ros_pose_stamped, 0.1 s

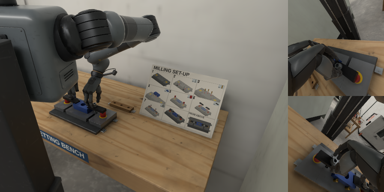R 383 -72 110, 0 0 -100, -93 36 0, 34, tips 17 22 124, 26 74 125, 6 71 125, -13 40 63. L 450 90 109, 0 0 -100, 84 55 0, 33, tips 16 -22 124, 26 -72 125, 6 -71 125, -13 -41 62. Base. Camera -446 -420 637, 87 9 -49, 11 -99 2
right_pose: {position: {x: 0.3827, y: -0.0718, z: 0.1095}, orientation: {x: -0.564, y: 0.826, z: -0.003, w: 0.000}}
right_gripper: {position: 0.0340}
right_thumb: {thumb_x: 0.0171, thumb_y: 0.0221, thumb_z: 0.1236}
right_index: {index_x: 0.0260, index_y: 0.0740, index_z: 0.1247}
right_middle: {middle_x: 0.0056, middle_y: 0.0713, middle_z: 0.1251}
right_ring: {ring_x: -0.0131, ring_y: 0.0400, ring_z: 0.0634}
left_pose: {position: {x: 0.4496, y: 0.0901, z: 0.1093}, orientation: {x: 0.475, y: 0.880, z: 0.000, w: 0.001}}
left_gripper: {position: 0.0331}
left_thumb: {thumb_x: 0.0164, thumb_y: -0.0215, thumb_z: 0.1236}
left_index: {index_x: 0.0258, index_y: -0.0717, index_z: 0.1248}
left_middle: {middle_x: 0.0056, middle_y: -0.0706, middle_z: 0.1247}
left_ring: {ring_x: -0.0133, ring_y: -0.0412, ring_z: 0.0622}
base: {forward: 0.0000, left: 0.0000, turn_left: 0.000}

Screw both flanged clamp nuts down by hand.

right_pose: {position: {x: 0.3813, y: -0.0728, z: 0.1094}, orientation: {x: -0.629, y: 0.778, z: -0.003, w: 0.001}}
right_gripper: {position: 0.0338}
right_thumb: {thumb_x: 0.0171, thumb_y: 0.0219, thumb_z: 0.1236}
right_index: {index_x: 0.0260, index_y: 0.0726, index_z: 0.1248}
right_middle: {middle_x: 0.0056, middle_y: 0.0721, middle_z: 0.1251}
right_ring: {ring_x: -0.0132, ring_y: 0.0402, ring_z: 0.0662}
left_pose: {position: {x: 0.4486, y: 0.0893, z: 0.1101}, orientation: {x: 0.399, y: 0.917, z: -0.002, w: 0.002}}
left_gripper: {position: 0.0337}
left_thumb: {thumb_x: 0.0164, thumb_y: -0.0214, thumb_z: 0.1236}
left_index: {index_x: 0.0261, index_y: -0.0722, index_z: 0.1248}
left_middle: {middle_x: 0.0056, middle_y: -0.0710, middle_z: 0.1247}
left_ring: {ring_x: -0.0133, ring_y: -0.0406, ring_z: 0.0658}
base: {forward: -0.0001, left: 0.0000, turn_left: 0.000}
